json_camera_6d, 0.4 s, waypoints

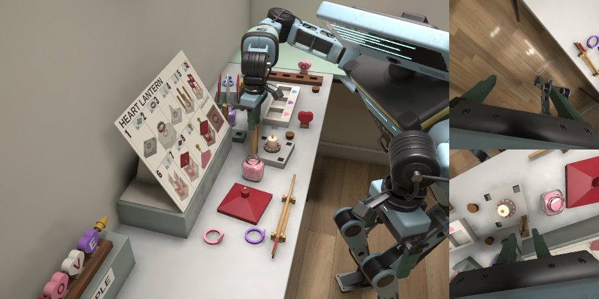R 95 -85 1313, 4 79 62, -44 57 -70, 33. L 300 180 766, 3 79 61, -22 -59 77, 110. Base. Camera 889, -3 -79 -61
{"right": {"position": [0.095, -0.085, 1.313], "rotation": [0.900, 0.241, -0.364, -0.435, 0.568, -0.699], "gripper": 0.033}, "left": {"position": [0.300, 0.180, 0.766], "rotation": [-0.974, 0.160, -0.158, -0.223, -0.594, 0.773], "gripper": 0.110}, "base": [0.000, 0.000, 0.000]}

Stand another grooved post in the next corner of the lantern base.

{"right": {"position": [0.073, -0.143, 1.307], "rotation": [0.692, 0.396, -0.604, -0.719, 0.453, -0.527], "gripper": 0.033}, "left": {"position": [0.300, 0.179, 0.766], "rotation": [-0.974, 0.159, -0.158, -0.223, -0.594, 0.773], "gripper": 0.110}, "base": [0.000, 0.000, -0.001]}
